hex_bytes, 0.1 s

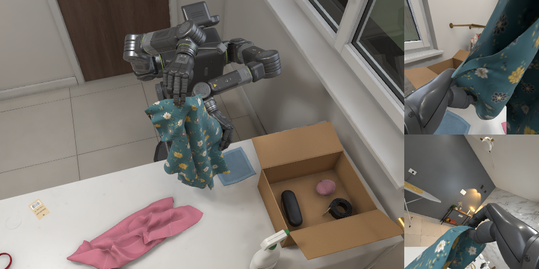R -63 796 727, -15 76 -63, -16 -65 -74, 0, tips 14 37 125, 24 50 125, 7 51 127, -10 43 56, -22 42 51. L 73 1134 805, -7 73 -68, -91 23 35, 0, tips 13 -39 125, 25 -48 125, 7 -51 127, -10 -43 56, -22 -42 51. Camera 1401, 0 80 61, 100 0 0

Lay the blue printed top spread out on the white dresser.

7C587387C7E482A7C5FFF80080080080080080080080080080080080080080080084B7557F38377D48A9FFF800800800800800800800800800800800800800800800
